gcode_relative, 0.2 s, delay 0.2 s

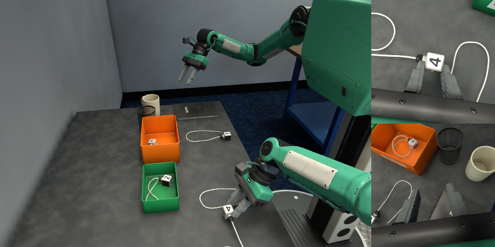R 528 -375 202, 56 33 -76, 51 -86 0, 44. L 505 194 42, 52 3 -85, 5 -100 0, 27. Camera 722 623 636, -16 -82 -54, -98 20 -2

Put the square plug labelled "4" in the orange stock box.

T1 G91 G1 X-0.1 Y-0.1 Z0.0
T2 G91 G1 X3.2 Y-4.4 Z40.5 A0.0 B0.5 C-0.4 S0.1
